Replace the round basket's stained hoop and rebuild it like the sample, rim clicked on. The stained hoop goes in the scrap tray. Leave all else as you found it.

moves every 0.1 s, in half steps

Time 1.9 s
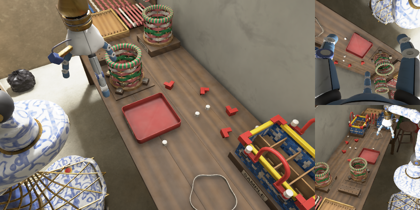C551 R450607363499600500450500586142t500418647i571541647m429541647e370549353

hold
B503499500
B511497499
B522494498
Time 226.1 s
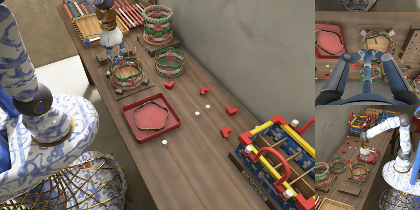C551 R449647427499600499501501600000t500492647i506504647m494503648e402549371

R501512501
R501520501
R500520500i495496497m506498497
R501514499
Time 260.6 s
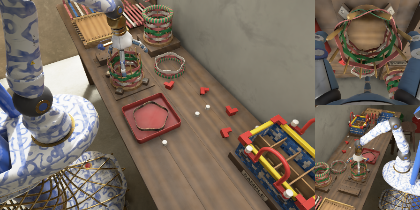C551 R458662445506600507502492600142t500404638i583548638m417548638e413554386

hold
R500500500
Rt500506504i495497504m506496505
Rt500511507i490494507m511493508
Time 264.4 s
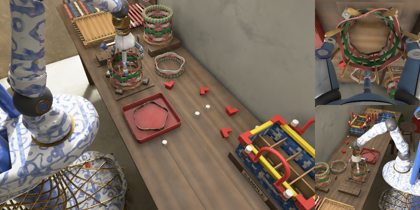C551 R458664444501600499501501600141t500419646i576548642m444532647e416556391

R499466499t500496500i505502496m495504500
R499438499t500491496i512504492m483511499
R500420500t500487492i517507489m476514492
R501430499t500488492i515506490m479512491
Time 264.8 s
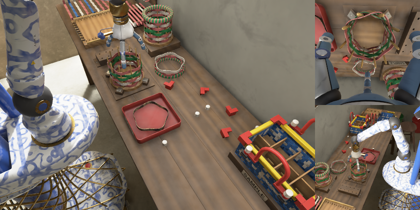C551 R458652444501600499501501600142t500411643i586551635m429541646e413554386

R501450499500500503500i508503495
R500474500i501500499
Ri497498502
Rt500501500i496497503
Rt500501500i496497503
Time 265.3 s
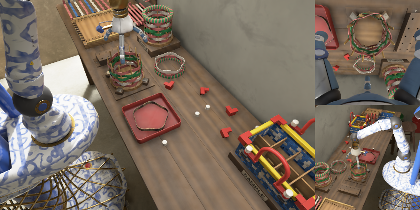C551 R458645444499600499501501600142t500404638i591552632m417548638e412553384

Ri496498503
Ri495498503
Ri495498503
Ri496497503
hold
Rt500502502m502499502
R501500507t500507505i494497505m507496505
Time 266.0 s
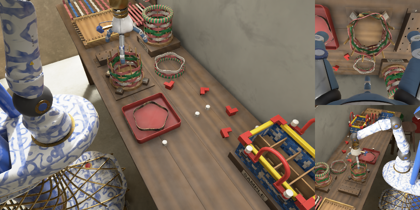C551 R458645444499600499501501600142t500405638i584548637m418548638e412553384

R501502513t500512508i490494508m511494508
R501502516t500512507i489494508m511493507
R502500517t500511504i489494506m511494504
R502500517t500508502i489494504m511494502
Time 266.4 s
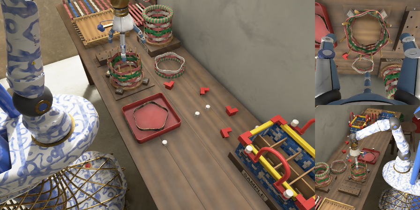C551 R459645448499600499501501600142t500418646i574542645m429541646e413554387

R501502516t500506500i490494501m510494500
R501502516i490494501m510494500
R502502517t500504500i490494500m510494500
R502502517t500507500i490494500m510494500
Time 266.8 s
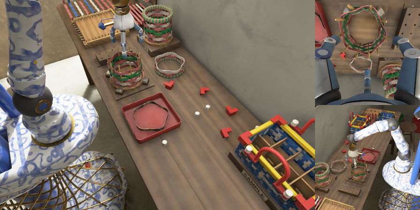C551 R459646451499600499501501600126t500424647i561535647m442534647e415556389

R501502516t500510500i490495500m510494500
R501502516t500510500i490495500m510494500
R502502517t500509500i490494500m510494500e498504515
R500502518t500508500i490494500m511494500
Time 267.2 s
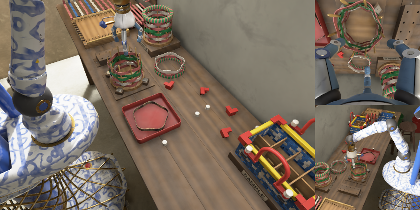C551 R459646454499600499501501600103t500435647i551530647m452528647e415557393

R499502517t500508500i490494500m510494500
R503500516t500509500i490494500m510494500
R503500516t500510500i490494500m510494500
R501502516t500510500i490494500m510494500
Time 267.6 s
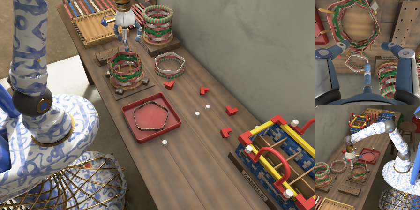C551 R460647459499600498501502600076t500447647i538522647m465520647e416558396

R499502514t500509500i489494500m511494500
R500502508t500511500i489494500m511494500
Rt500512500i489494500m511494500
Rt500512500i489494500m511494500
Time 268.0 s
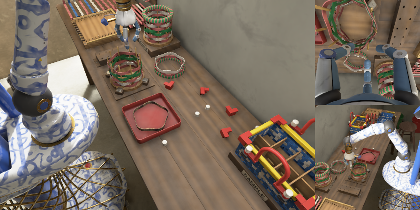C551 R459647461499600499501501600049t500459647i526515647m477513647e417559397

R500498500t500513500i489493500m510494500
Rt500513500i490494500m505497500
Rt500513500i495497500m504497500
R500500500t500513500i496498500
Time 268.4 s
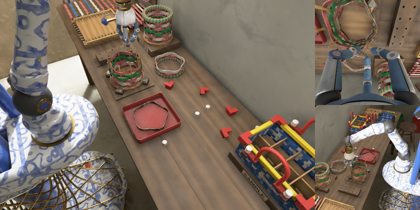C551 R459647461499600499501501600023t500475647i515508647m486508647e417559397

Rt500502499i496498498m504498498
Rt500511495i483490491m516491491
Rt500504500i499499500m501500500
Rt500508497i493496496m507496496
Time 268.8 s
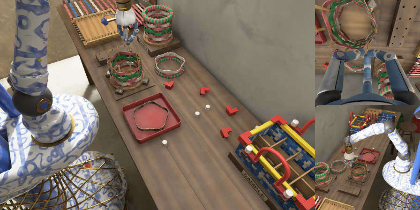C551 R459647461499600499501501600003t500486644i507503643m494503643e417559397

Rt500496502i504503503m495504503
Rt500501501i499500502m501500502
Rm499501503
Rt500503501i498499501m502499501
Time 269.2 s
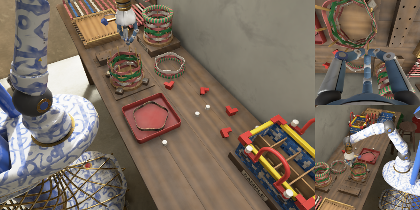C551 R459647461499600499501501600007t500485646i509505646m491505646e417559397

Rt500504500i496498500m504498500
Rt500505500i496498500m504498500
Rt500505500m504498500
Rt500504500
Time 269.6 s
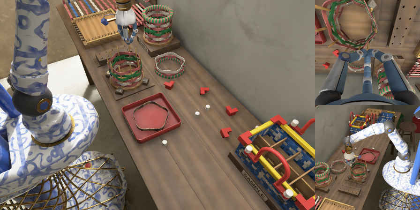C551 R459647461499600499501501600001t500490646i507503648m493504647e417559397

Rt500505500
Rt500503498i495497497m505497497
Rt500504498i492496496m508496496
Rt500504498
hold
R500504500
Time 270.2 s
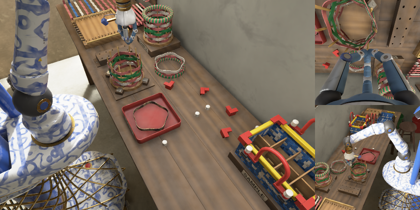C551 R459647461499600499501501600000t500492647i506503648m494503648e417559397

R500514500t500504498m507496496
R500520500
R500518500i493496496
R499514499
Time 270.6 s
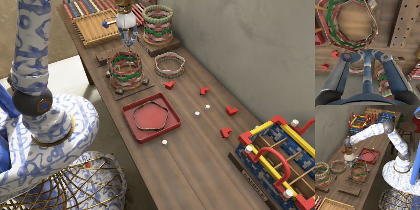C551 R459651461499600499501501600000t500492647i506503648m494503648e418560398

R494506500i494496496m506496496
R491502502
R489502502m504496497
R490502501i496496497
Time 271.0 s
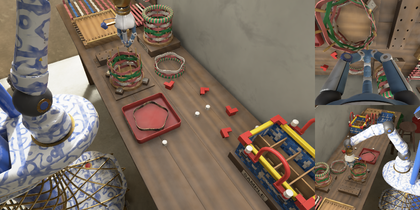C551 R458652461499600499501501600000t500493646i504501646m496501646e417559398

R493506501t500505497i493497496m506497496
R499512501i493496496m507497496
R500518500
R501520499t500504498i493496496
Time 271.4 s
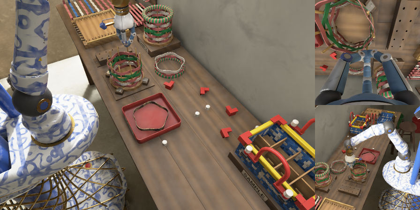C551 R457652462500600499501501600000t500494645i504501646m496501645e417559398

R500520497m507497497
hold
Ri492496497
hold
R501518499
R501510499
R500500497
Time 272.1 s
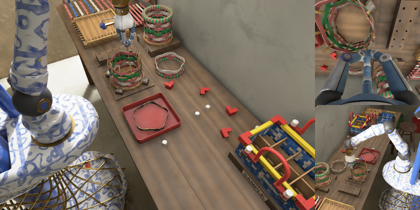C551 R457652461500600499501501600000t500494645i504501647m496501646e417559398

R500492497m508496496
R500486494i491496495
R498478483
R495476467t500506497i490495493m510495494
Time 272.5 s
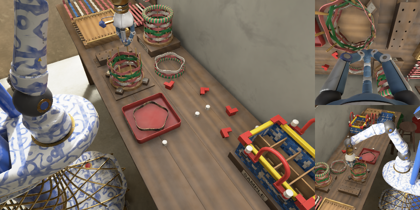C551 R457650460499600499501501600000t500493646i505502648m495502647e416558396

R492484443t500508496i489494492m512494493
R490496423i487493491m513493492
R487500417500500500500t500510495i486492490m514493491
R489500419i486492491
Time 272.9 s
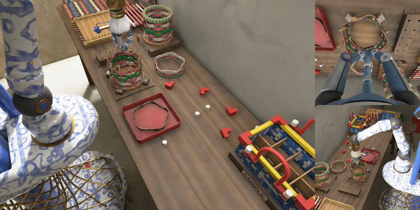C551 R455647445500600499501501600000t500492646i506503648m494503647e410553384

R489500419t500503498i494497496m506497496
R490500423m506497497
R490500439
R494500457i494496496m506496496
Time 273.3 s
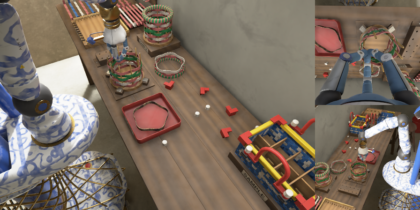C551 R452647428500600500501500600000t500492646i506503648m494503647e404549373

R498500480
Rm506496497
hold
hold
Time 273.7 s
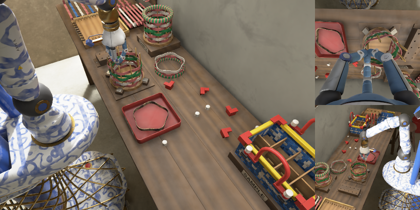C551 R452647426500600499501501600000t500492646i507503647m494503647e403549371

R500510500m506497497
R499522499t500503498
R500520500
R500514500
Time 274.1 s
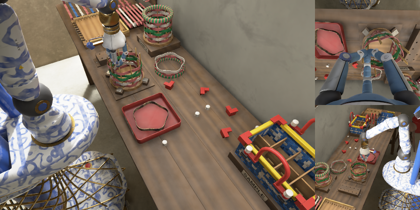C551 R452650426499600499501501600000t500491646i507503647m494503647e404549373

R503510500
R504506499m505497497
R503508497i495497497m504497497
R501512499i496497497
